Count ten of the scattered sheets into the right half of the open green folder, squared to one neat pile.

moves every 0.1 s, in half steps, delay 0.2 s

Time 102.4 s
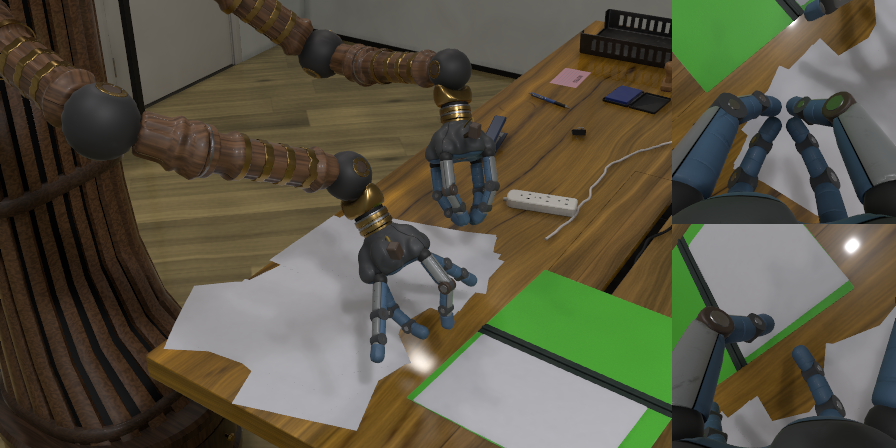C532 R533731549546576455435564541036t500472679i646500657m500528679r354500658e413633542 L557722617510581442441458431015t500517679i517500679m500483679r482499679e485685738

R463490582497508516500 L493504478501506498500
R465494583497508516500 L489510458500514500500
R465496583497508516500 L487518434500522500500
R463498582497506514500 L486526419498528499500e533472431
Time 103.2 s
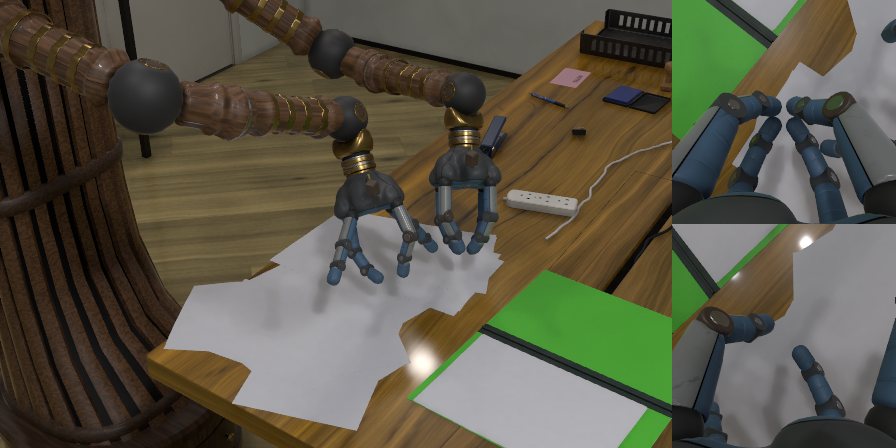C532 R517728584525581447426551544036t500472679i646500657m500528679r354500658e426631558 L553728598497581441427458446015t500517679i517500679m500483679r482499679e492680723

R487538525498502506500 L495554479498508499500
R494534506 L495544496
R497522503 L496528499
R498510499 L496514501
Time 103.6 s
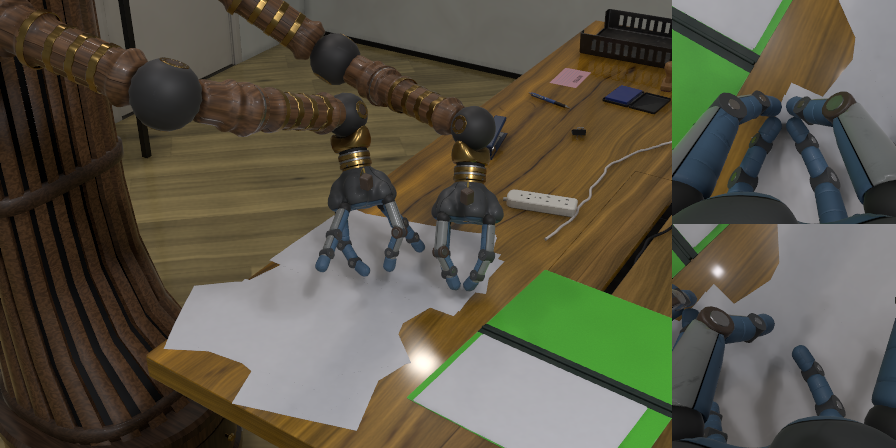C532 R512736595517581444424547546036t500472679i646500657m500528679r354500658e431637568 L551742588489581442420458456015t500517679i517500679m500483679r482499679e492679710

L497506501
R496500499
Lm497498501
R498500499
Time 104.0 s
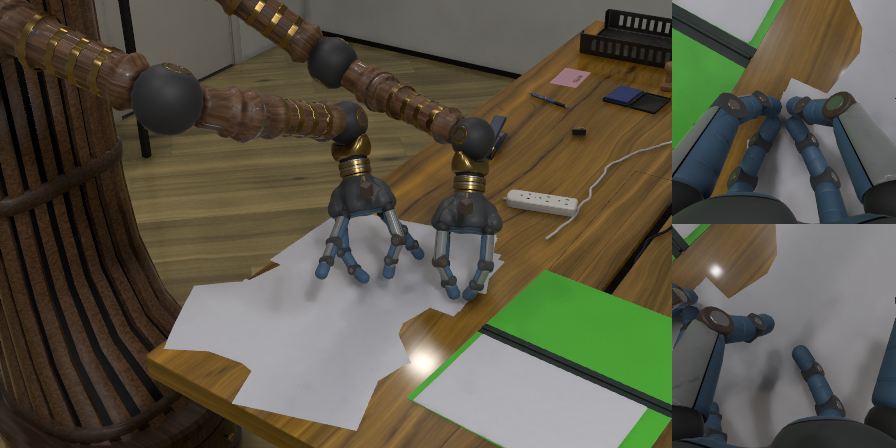C532 R512738595517581445424547546036t500472679i646500657m500528679r354500657e431638568 L551744588490580442420458456014t500517679i517500679m502484678r484501678e492680710

Lr497498502
R496500501t500498500m500502500 Lm496497501
R487500508500502500500t500494500m500507500
R473500518500504500500 Lm496497502r497497502
R456500529499504502500
R444500538499506502500r499502500e501506504 Lr496497502
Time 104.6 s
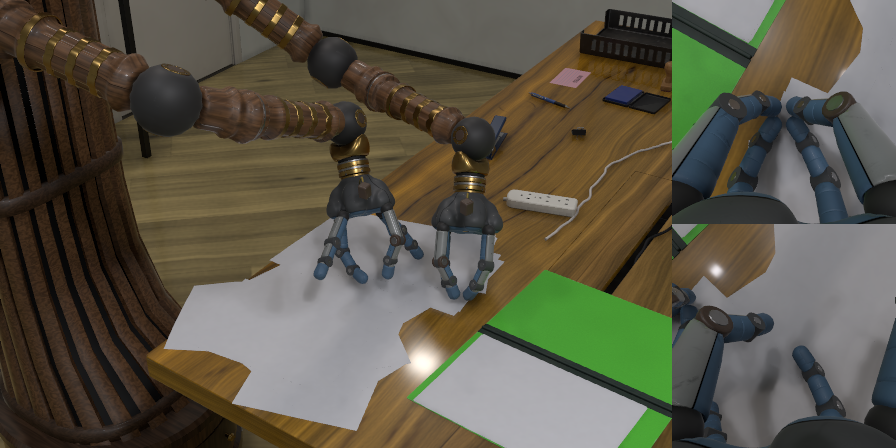C532 R511738596517582445425547546041t500469679i646500657m500529679r354499657e430638568 L551744588490581442420458456013t500517679i517500679m501484678r484501678e492680709

R441500541499506502500e502508507 Lm496496502
R441498541497506501500e501512509 Lr496496502
R439500540497508501500e502512511
R439500542499508502500r501501501 Lm496495502
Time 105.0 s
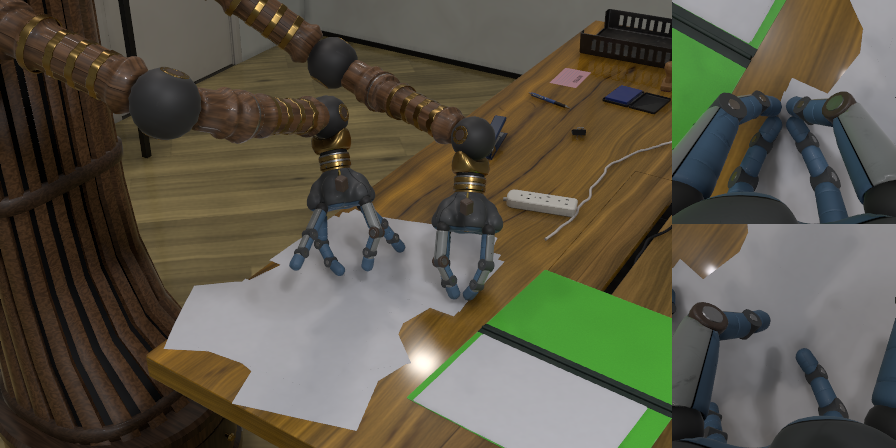C532 R498738605515582444427547550049t500466679i646500657m500534679r353500657e430640568 L551744588490580442420458456013t500517679i517500679m501484678r484501678e492680710

R441500543499506502500
R444500540499506502500
R453500530499506502500 Lm496495502
R465498522r501500501 L497502501r496496502
